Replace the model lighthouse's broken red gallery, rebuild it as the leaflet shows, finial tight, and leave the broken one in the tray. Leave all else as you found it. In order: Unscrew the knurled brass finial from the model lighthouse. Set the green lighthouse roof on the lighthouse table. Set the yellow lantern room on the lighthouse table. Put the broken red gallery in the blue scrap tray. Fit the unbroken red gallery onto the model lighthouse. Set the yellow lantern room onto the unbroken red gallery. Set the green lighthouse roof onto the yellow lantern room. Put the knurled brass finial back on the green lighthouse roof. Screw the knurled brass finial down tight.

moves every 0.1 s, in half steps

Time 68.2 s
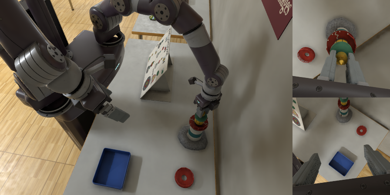C552 R477609326541588523556495418094e412518353 L558675362500600500581500558024e516569390

L498496500500394500500
L498496500500394500500
L498496500500394500500
L498496500500396500500
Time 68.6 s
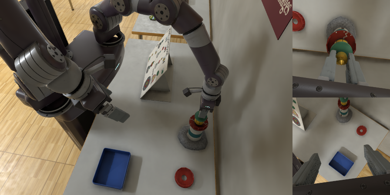C552 R477609326541588523556495418094e412518353 L558675362500600500514500599024e516569391

L498496500500396498500
L498496500500396498500
L498496502500396500500
L498496502500394500500
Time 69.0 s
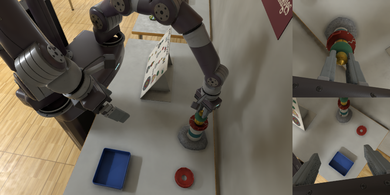C552 R477609326541588523556495418094e412518353 L558675362500600500447500585024e516569391

L498496502500396500500
L498496500500396500500
L498496500500394500500
L498496502500394500500
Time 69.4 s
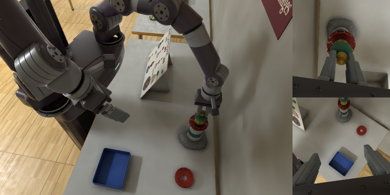C552 R477609326541588523556495418094e412518353 L558674362500600500401500510024e516569391

L498496502500396498500
L498496500500396498500
L498496500500394500500
L498496502500418500500
